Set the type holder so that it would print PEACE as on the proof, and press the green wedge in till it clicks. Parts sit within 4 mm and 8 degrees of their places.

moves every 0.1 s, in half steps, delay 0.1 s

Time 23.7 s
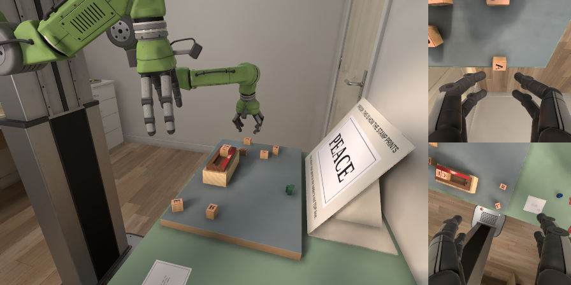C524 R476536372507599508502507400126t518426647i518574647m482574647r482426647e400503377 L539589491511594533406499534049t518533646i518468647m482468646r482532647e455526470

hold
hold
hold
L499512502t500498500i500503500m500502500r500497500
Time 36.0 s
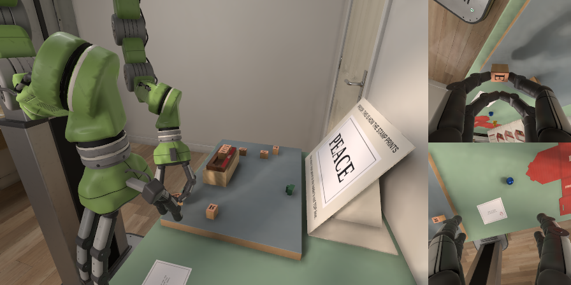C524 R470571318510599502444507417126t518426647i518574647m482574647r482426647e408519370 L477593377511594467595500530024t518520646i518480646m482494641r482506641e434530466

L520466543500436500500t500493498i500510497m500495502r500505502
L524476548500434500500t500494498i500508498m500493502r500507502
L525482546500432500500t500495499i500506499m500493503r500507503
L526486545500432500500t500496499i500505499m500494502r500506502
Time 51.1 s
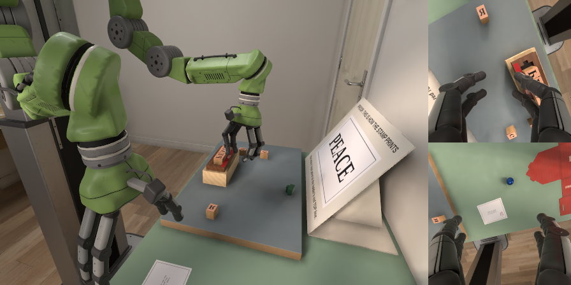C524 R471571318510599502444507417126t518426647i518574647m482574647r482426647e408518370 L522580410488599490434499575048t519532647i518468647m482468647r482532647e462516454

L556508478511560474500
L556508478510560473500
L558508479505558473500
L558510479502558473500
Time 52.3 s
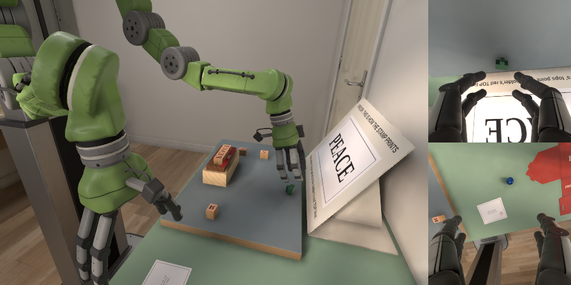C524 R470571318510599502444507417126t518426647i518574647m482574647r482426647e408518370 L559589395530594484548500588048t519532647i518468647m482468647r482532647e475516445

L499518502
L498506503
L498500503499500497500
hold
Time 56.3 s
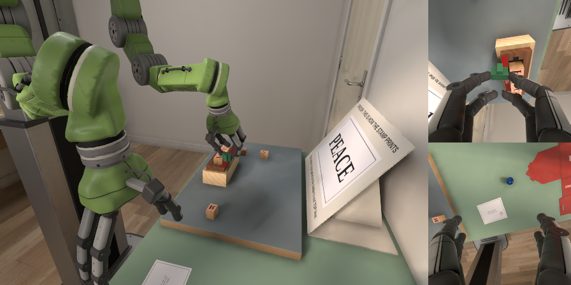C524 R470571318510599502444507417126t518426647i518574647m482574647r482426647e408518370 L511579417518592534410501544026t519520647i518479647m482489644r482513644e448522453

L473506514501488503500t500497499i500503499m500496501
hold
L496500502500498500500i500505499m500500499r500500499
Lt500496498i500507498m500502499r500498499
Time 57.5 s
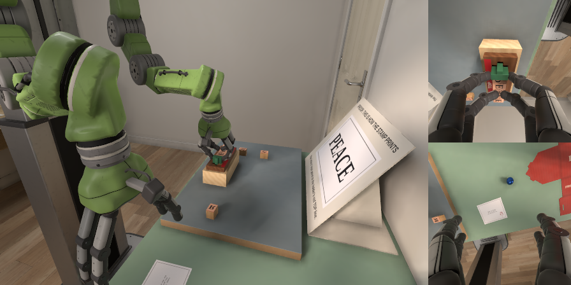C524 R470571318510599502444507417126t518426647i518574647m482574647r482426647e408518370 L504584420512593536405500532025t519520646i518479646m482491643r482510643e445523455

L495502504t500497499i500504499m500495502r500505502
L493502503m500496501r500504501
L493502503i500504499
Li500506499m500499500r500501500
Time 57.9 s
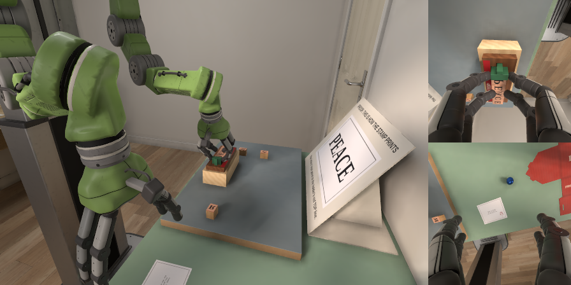C524 R470571319510599502444507417126t518426647i518574647m482574647r482426647e408518370 L504584420512593535405501532027t519520647i518478647m482485645r482516645e445523456

L495500504t500495499i500509498m500503499r500497499
L498502503t500494498i500512496m500506498r500494498
L499504502t500494498i500513496
L502506501t500495498i500510497m500502499r500498499
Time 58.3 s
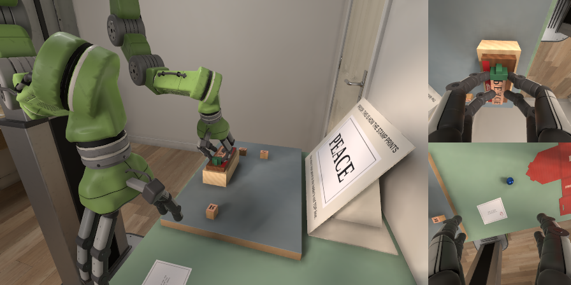C524 R471571318510599502444507417126t518426647i518574647m482574647r482426647e408518370 L504585420513593535405501532026t519519646i518477647m482487644r482514645e444523456

L502506501t500497499i500508498m500498501r500502501
L502504501i500506498m500496501r500504501
Lt500497499
Lt500496499i500506498
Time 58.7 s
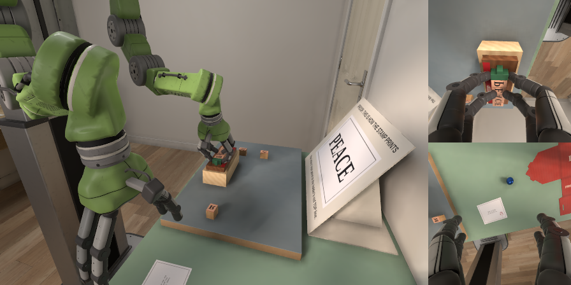C524 R470571318510599502444507417126t518426647i518574647m482574647r482426647e408518370 L504586420512593535405501532026t519520646i518478646m482487644r482514645e445523456

Lt500493498i500510497m500503499r500497499
Lt500491497i500513496m500507498r500493498
Lt500495499i500507498m500503499r500497499
Lt500501500i500499500m500497501r500503501
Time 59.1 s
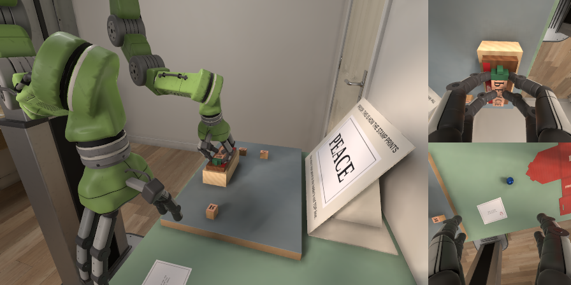C524 R470571318510599502444507417126t518426647i518574647m482574647r482426647e408518370 L504586420512593535405500532025t518520646i518479646m482490643r482511644e445523456

Li500498500m500494501r500506501
Lt500502500i500498500m500494501r500506501
Lt500503500i500498500m500496500r500504500
Lt500504500i500497500m500496500r500504500
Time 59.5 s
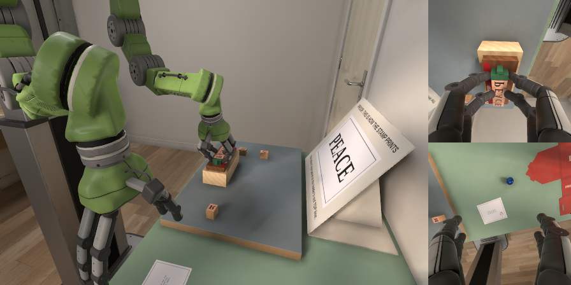C524 R470571318510599502444507417126t518426647i518574647m482574647r482426647e408518370 L504586420512593535405500532029t518522646i518477646m482484644r482517645e445523456

Lt500507500i500493500m500491501r500508501
Lt500507501i500492501m500491502r500508502
Lt500506501i500493501m500492502r500507502
Lt500503500i500494500r500504501
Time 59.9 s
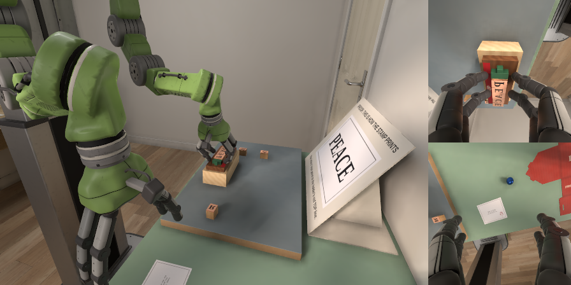C524 R470571318510599502444507417126t518426647i518574647m482574647r482426647e408518370 L504586420512593535405501532041t518529647i518472646m482476646r482525646e445523456

Lt500499500i500495501
Lt500498500i500496501
L499496502t500498500i500498501m500499500
L499488502i500504500
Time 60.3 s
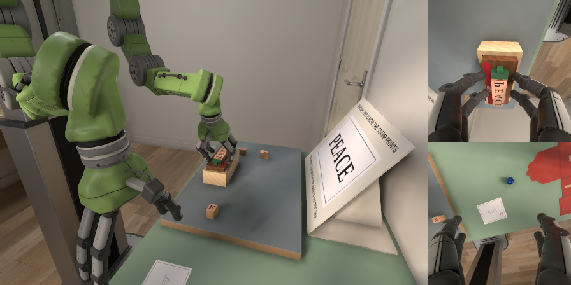C524 R470571318510599502444507417126t518426647i518574647m482574647r482426647e408518370 L504586420512593535405501532046t518529647i518467647m482473647r482527647e445523456

L499482502
L501480503i500504499
L501484503
hold
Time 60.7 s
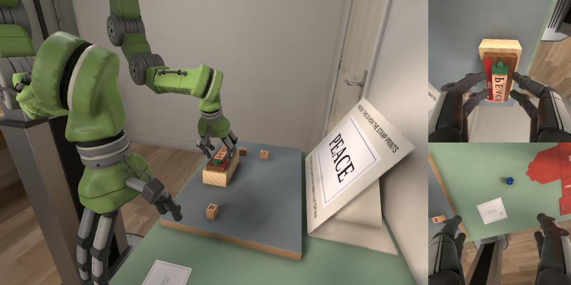C524 R470571318510599502444507417126t518426647i518574647m482574647r482426647e408518370 L504583421513593535405501532041t518528647i518471647m482472647r482527647e445523456

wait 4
L498500503
hold
hold
hold
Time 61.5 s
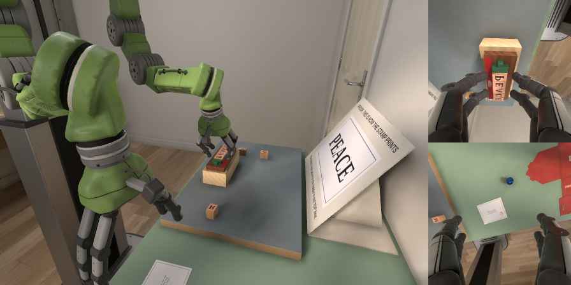C524 R470571318510599502444507417126t518426647i518574647m482574647r482426647e408518370 L504582421512593535405501532041t518528647i518472646m482472647r482527647e445522456

Lt500495500i500504500m500505500r500495500
hold
Lt500495500i500504500m500505500r500495500
Lt500495500i500504500m500505500r500495500
Lt500495500i500504500m500505500r500495500
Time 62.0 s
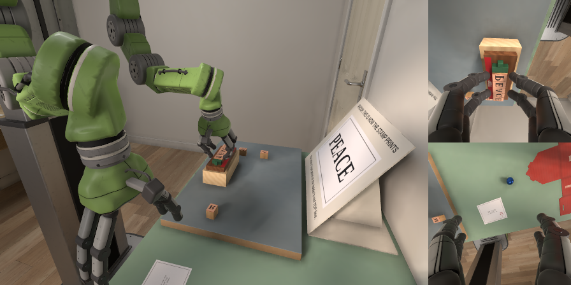C524 R470571318510599502444507417126t518426647i518574647m482574647r482426647e408518370 L504582421512593535405501532031t518523647i518476646m482477647r482522647e445522456

Lt500495500i500504500m500505500r500495500
Lt500495500i500504500m500505500r500495500
Lt500495500i500504500m500505500r500495500
Lt500495500i500504500m500505500r500495500
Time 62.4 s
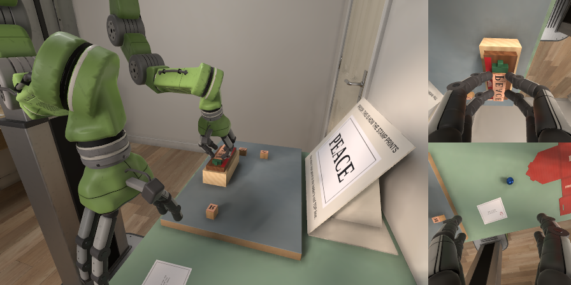C524 R470571318510599502444507417126t518426647i518574647m482574647r482426647e408518370 L504582421512593535405501532019t518516647i518480646m482483647r482516647e445522456

Lt500495500i500504500m500505500r500495500
Lt500495500i500504500m500505500r500495500
Lt500495500i500504500m500505500r500495500
Lt500495500i500504500m500505500r500495500
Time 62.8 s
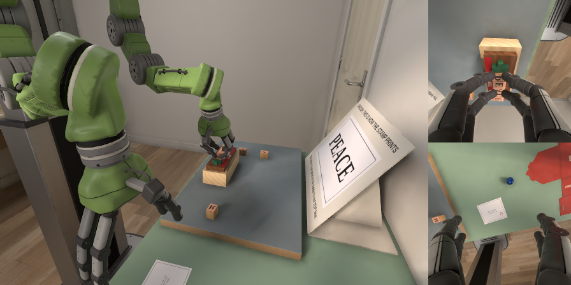C524 R470571318510599502444507417126t518426647i518574647m482574647r482426647e408518370 L504582421512593535405501532008t518509647i518485646m482489647r482511647e445522456

Lt500495500i500504500m500505500r500495500
L499500502t500497500i500504500m500505500r500496500
L499504502i500504501
L499508502i500504500
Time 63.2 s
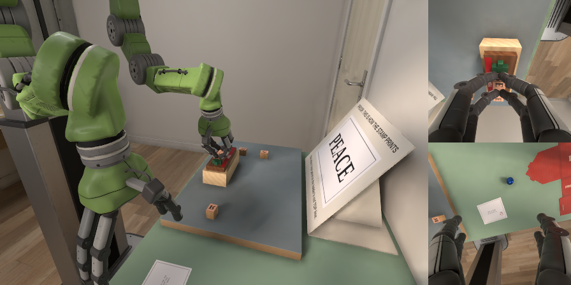C524 R470571318510599502444507417126t518426647i518574647m482574647r482426647e408518370 L504583421512593535405501532000t518504647i518489646m482493647r482507647e445522456

L499510502i500505500r500497499
L498514503t500494497i500508496m500510495r500490495
L498518503t501482491i500524487m500526485r500473485
L497520505t501472482i500537474m500539471r500461471
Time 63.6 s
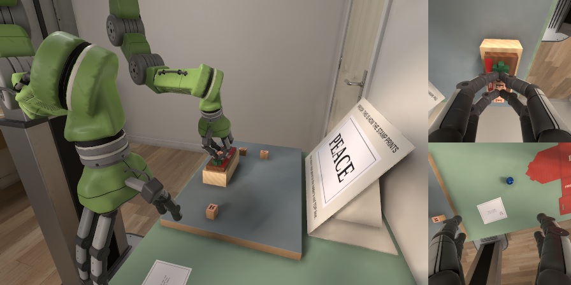C524 R470571319510599502444508417126t518426647i518574647m482574647r482426647e408518370 L505583420513593535405501532000t518504646i518492646m482495647r482506647e445522456

L499522506t501471480i500540470m500542466r500458466
L500522504m500542466
Lr500459467
L499520506
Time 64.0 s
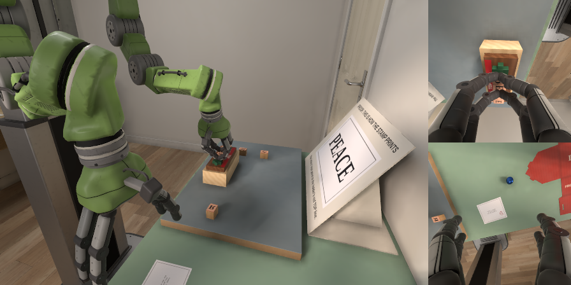C524 R470571319511599502445508417126t518426647i518574647m482574647r482426647e408518370 L504584420513593534405501532000t517502645i518493645m482496646r482505646e445523456

hold
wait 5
L499520506
L499518506t501473481i500539471m500541467
L499506506t501484489i500528482m500529479r500471479
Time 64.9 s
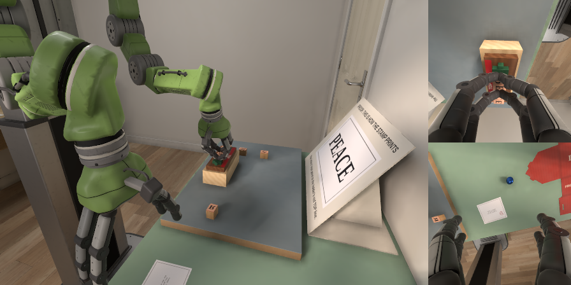C524 R470571319511599502444508417126t518426647i518574647m482574647r482426647e408518370 L505584420513593534405501532000t517502645i518493645m482496646r482505646e445523456

L498492503t501511499i500498497m500498496r500502496
L493468489503510502500t501528502i500473502m500471501r500529501
L488446467502522501500t500532502i500468502m500467501r500533501
L476444443501536498500t500524502i500474503r500527502
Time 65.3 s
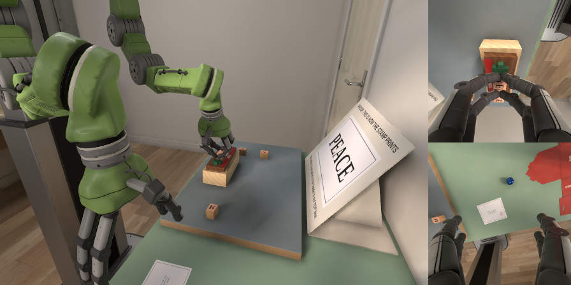C524 R471571318510599502444507417126t518426647i518574647m482574647r482426647e408518370 L504582419513593535406500534010t518514645i518488644m482489645r482511645e445522456

L468452426501544498500t500511500
L467462413500548500500i500496500
L470470411499548502500
Re501498498 L472476419499544502500e499502467
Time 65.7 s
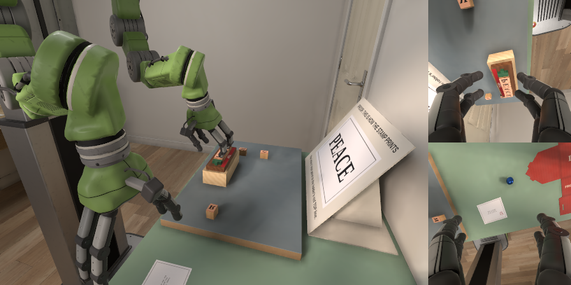C524 R470571319510599502444507417126t518426647i518574647m482574647r482426647e408518370 L499571405523593530420501559059t518538647i518463647m482462646r482537647e444519451

L475478430500536500500
L479484447500526500500
L484488464499516502500
L492494483
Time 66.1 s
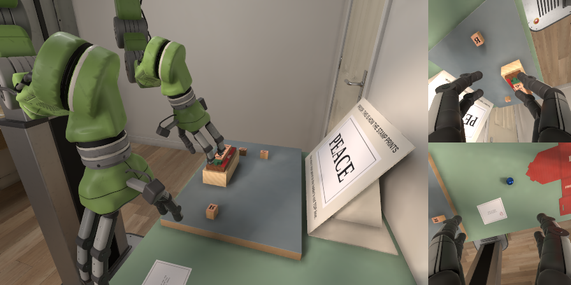C524 R471571318510599502444507417126t518426647i518574647m482574647r482426647e408518370 L494567390530593524438500578060t518538647i518462647m482462646r482538647e444519445

hold
L499500502498500499500
hold
hold
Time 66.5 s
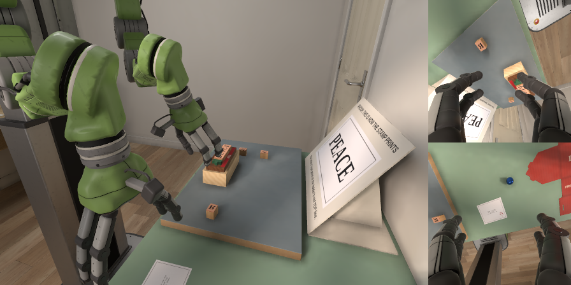C524 R470571318510599502444507417126t518426647i518574647m482574647r482426647e408518370 L493567387530593522440500580060t518538647i518462647m482462646r482538647e444518443

L498498503
hold
hold
hold
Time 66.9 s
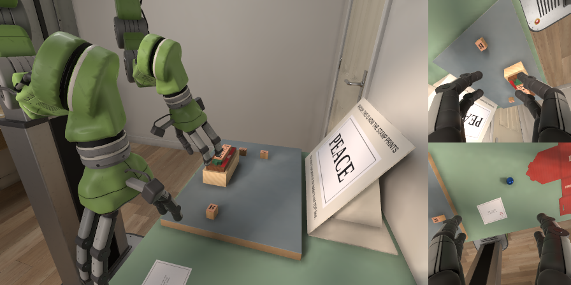C524 R470571318510599502444507417126t518426647i518574647m482574647r482426647e408518370 L493566387530593522440500580060t518538647i518462647m482462646r482538647e444519444

hold
hold
hold
hold
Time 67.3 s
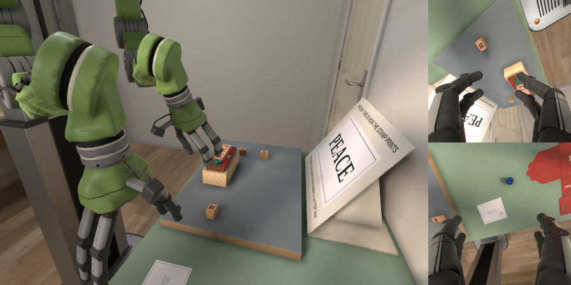C524 R470571318510599502444507417126t518426647i518574647m482574647r482426647e408518370 L493566387530593522440500580060t518538647i518462647m482462646r482538647e444519444

done
